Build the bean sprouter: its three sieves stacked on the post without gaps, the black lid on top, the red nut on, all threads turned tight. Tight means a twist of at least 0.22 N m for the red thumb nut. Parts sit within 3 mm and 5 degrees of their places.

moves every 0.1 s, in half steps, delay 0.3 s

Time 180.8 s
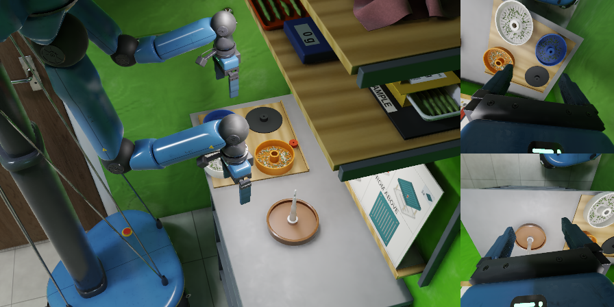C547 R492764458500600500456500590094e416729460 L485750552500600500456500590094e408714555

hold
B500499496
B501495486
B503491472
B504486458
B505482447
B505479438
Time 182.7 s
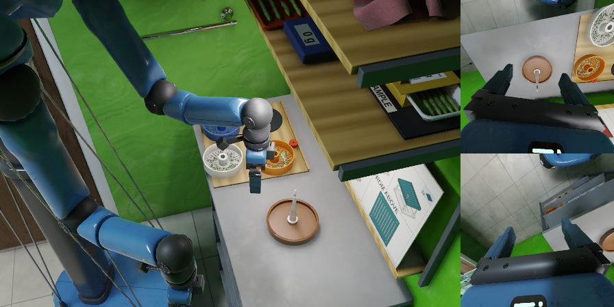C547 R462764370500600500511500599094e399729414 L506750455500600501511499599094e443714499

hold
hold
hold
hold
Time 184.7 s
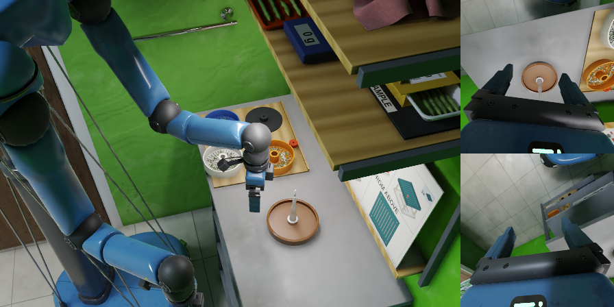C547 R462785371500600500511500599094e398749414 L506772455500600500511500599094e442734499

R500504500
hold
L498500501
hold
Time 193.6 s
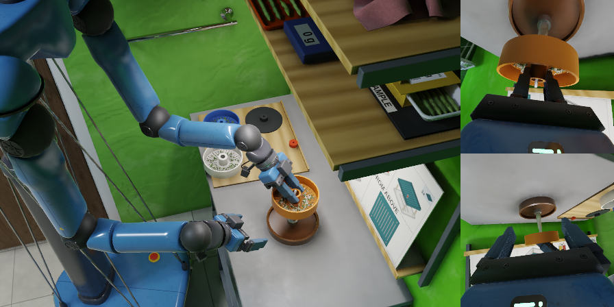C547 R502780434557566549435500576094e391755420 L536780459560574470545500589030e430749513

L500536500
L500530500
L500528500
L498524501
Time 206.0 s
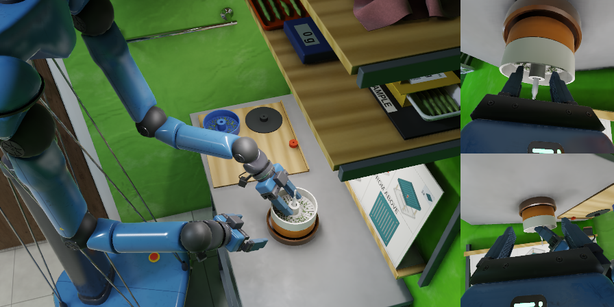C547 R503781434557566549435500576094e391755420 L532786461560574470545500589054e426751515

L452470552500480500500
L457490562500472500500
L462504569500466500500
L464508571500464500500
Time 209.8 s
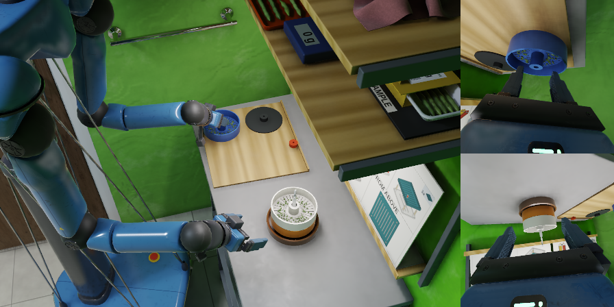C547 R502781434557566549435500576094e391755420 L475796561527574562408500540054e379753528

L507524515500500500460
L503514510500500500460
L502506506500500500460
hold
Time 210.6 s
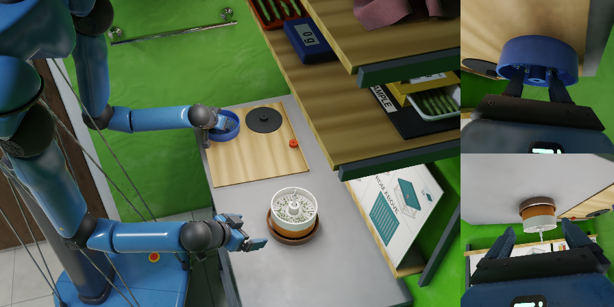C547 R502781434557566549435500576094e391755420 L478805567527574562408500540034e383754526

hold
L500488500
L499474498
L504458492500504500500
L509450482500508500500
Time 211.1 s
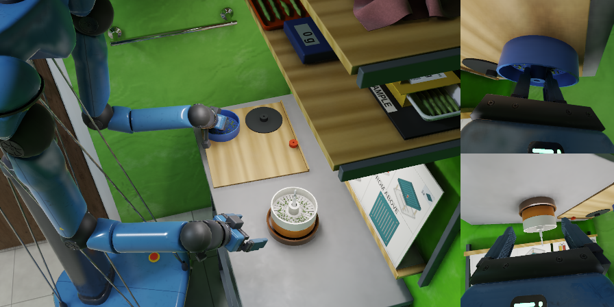C547 R502781434557566549435500576094e391755420 L478805567527574562408500540029e383754526

L522452463500516500500
L533458445500524500500
L543460431500530500500
L550458421500536500500
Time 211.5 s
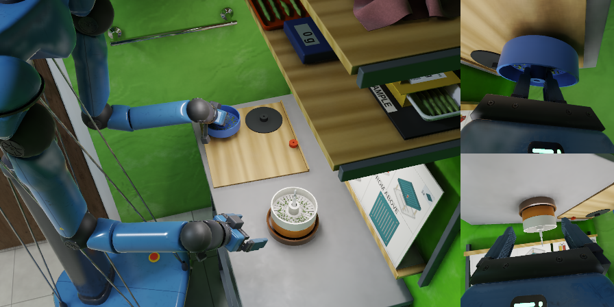C547 R502781434557566549435500576094e391755420 L479795564530574560410500544029e382754527

L550458416500538500500
L548458415499538498500
L548456417499536498500
L548456417498536501500
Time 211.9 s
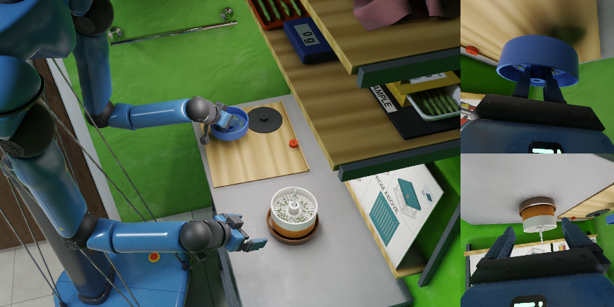C547 R502781434557566549435500576094e391755420 L489786548543574552424499565029e386754530

L550458414498538501500
L550458414500538500500
L548456415500538500500
L545456414500538500500
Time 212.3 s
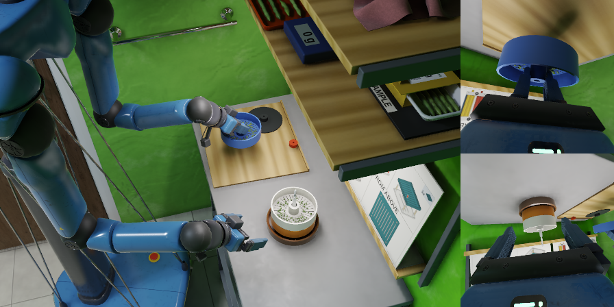C547 R502781434557566549435500576094e391755420 L500777529556574537445500583029e395755529

L545456414500536500500
L546458415500536500500
L545458414497538499500
L543460414497538499500
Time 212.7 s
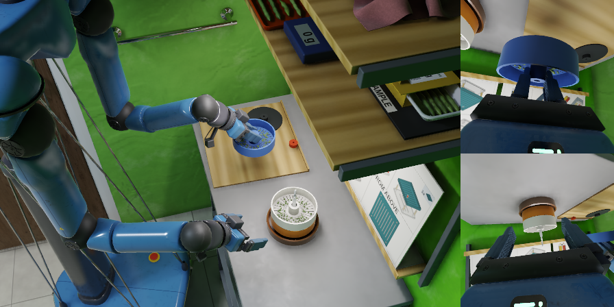C547 R502781434557566549435500576094e391755420 L510767510564574520471499596029e406755525

L543466414500538500500
L543474414500536500500
L543484414500536500500
L542490415500538500500
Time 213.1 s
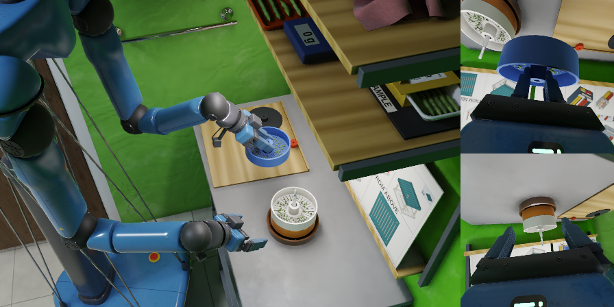C547 R502781434557566549435500576094e391755420 L520759491567574501499500600029e419753519

L540496417497536499500
L536500425497532499500
L529504440500526500500
L521510455500520500500
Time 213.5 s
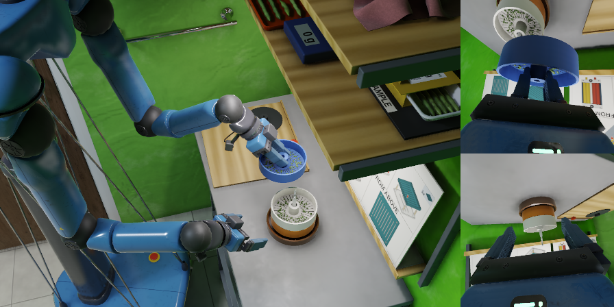C547 R502781434557566549435500576094e391755420 L530756472565574482527500596029e430749513

L512518473500512500500
L504520488500506500500
L499516498
L499510503
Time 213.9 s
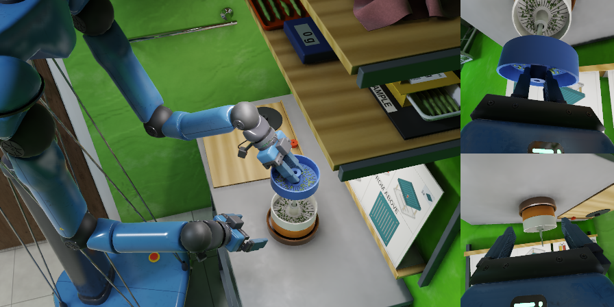C547 R503781434557566549435500576094e391755420 L536757460561574471544500590029e435747510

hold
L500500500
hold
hold
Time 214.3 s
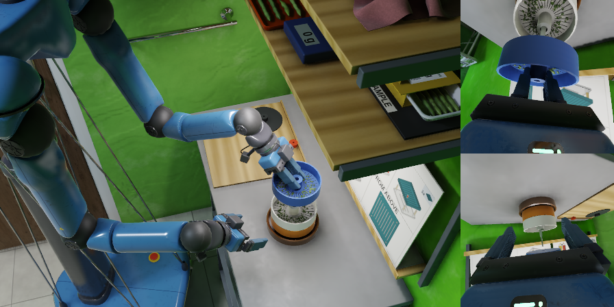C547 R502781434557566549435500576094e391755420 L536760459560574470545500589029e435747510

L498506501
L498518501
L498530501
L500538500
L500546500
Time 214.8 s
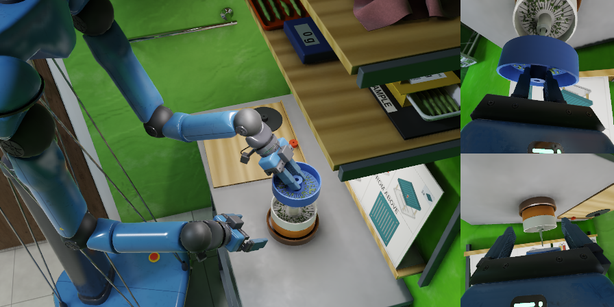C547 R502781434557566549435500576094e391755420 L536763459560574470545500589029e434747510

L498546501
L498538501
L498530501
L500528500
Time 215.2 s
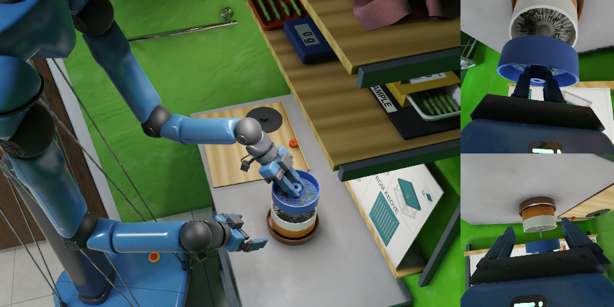C547 R502781434557566549435500576094e391755420 L536772459560574470545500589029e432748512

L500526500
L498522501
L498518501
L500510500
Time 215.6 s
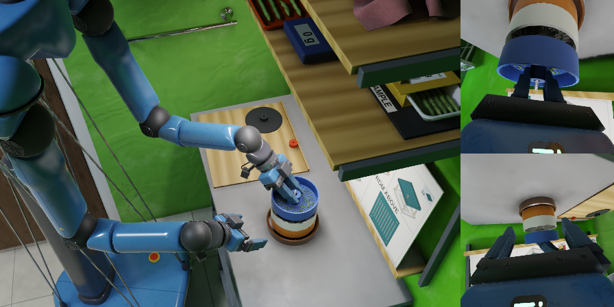C547 R502781434557566549435500576094e391755420 L536779459560574470545500589029e431749512

L500504500
L500502500
hold
hold
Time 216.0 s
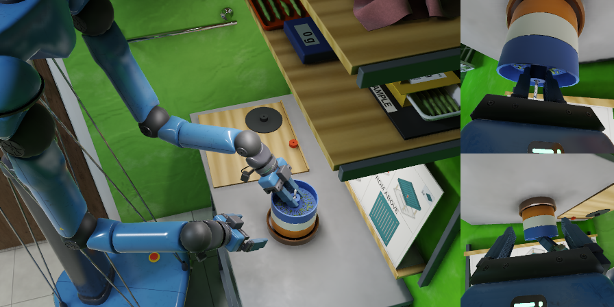C547 R502781434557566549435500576094e391755420 L536781459560574470545500589029e430749512

L500500500500500500525
hold
hold
hold
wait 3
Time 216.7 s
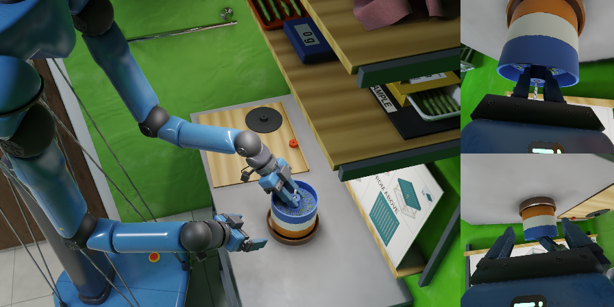C547 R502781434557566549435500576094e391755420 L536782459560574470545500589042e430749512

hold
L496494501
L489486506
L477472512
L462454519
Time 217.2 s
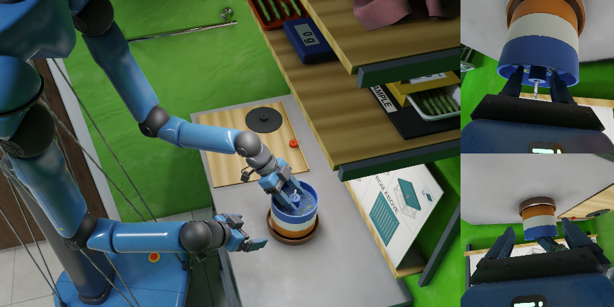C547 R502781434557566549435500576094e391755420 L536781459560574470545500589054e430749512

L454446528
L456450538501500502500
L464466552502500508500
L476490569506500511500
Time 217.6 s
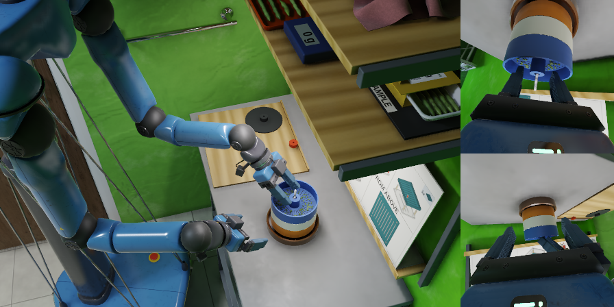C547 R503781434557566549435500576094e391755420 L530774462560574470545500589054e425751515

L486508587507500515500
L491520602508500518500
L493524607510500518500
L492526610511500520500
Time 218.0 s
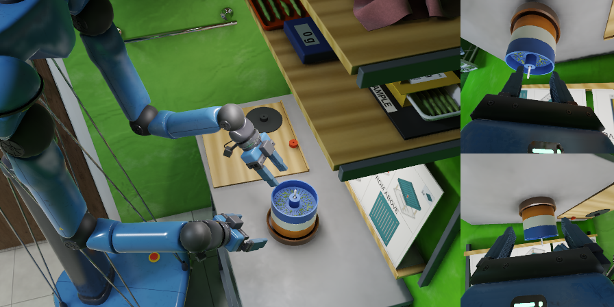C547 R502781434557566549435500576094e391755420 L523769475556578472545500589054e421753520

L492526610511500520500
L493524607510500518500
L493524607510500518500
L494524609511500520500
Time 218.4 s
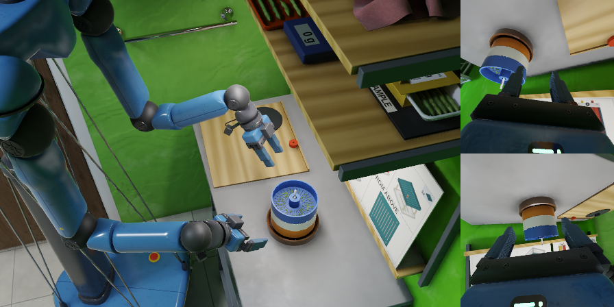C547 R502781434557566549435500576094e391755420 L521774499544587477545500589054e422753524

L491524608511498520500
L491524608511498520500
L492524610511500520500
L494522609510500518500
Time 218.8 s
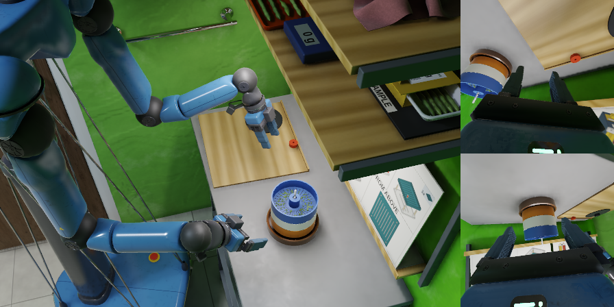C547 R502781434557566549435500576094e391755420 L520779520533593483546501589054e426752528

L493524607510500518500
L491524608513500519500
L492522604512500517500
L494522597509500516500
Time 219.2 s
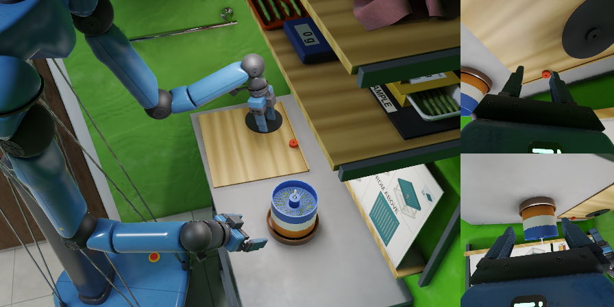C547 R502781434557566549435500576094e391755420 L518785547517598490545501589054e434749536

L495528582509498514500
L495536556506498511500
L497540530504500505500
L498534513
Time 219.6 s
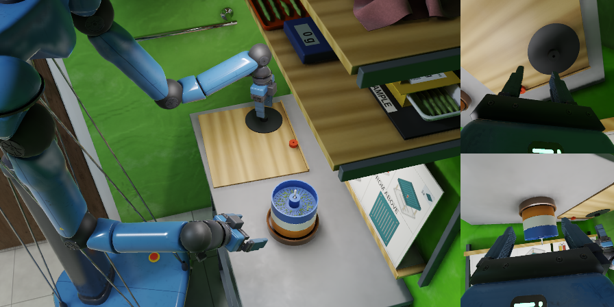C547 R502781434557566549435500576094e391755420 L516790569504600497545501589054e441744543

L499524503
L500512500
L500506500
hold
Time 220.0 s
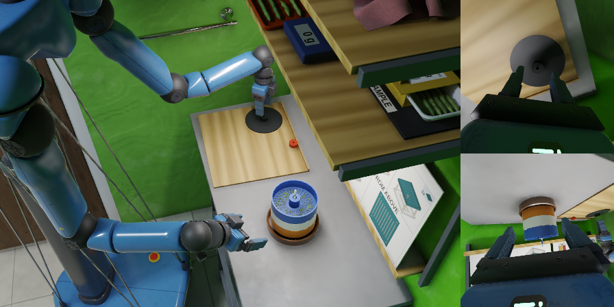C547 R502781434557566549435500576094e391755420 L516798576500600499545500589054e442744545

hold
hold
L501508497
L504518499
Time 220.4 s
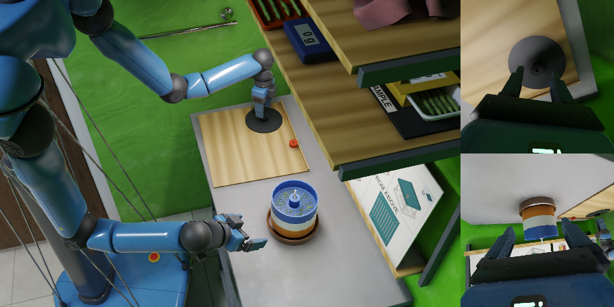C547 R502781434557566549435500576094e391755420 L516800576501600500545500589054e442744545

L504528499
L504534499
L502530499
L500520500500500500460
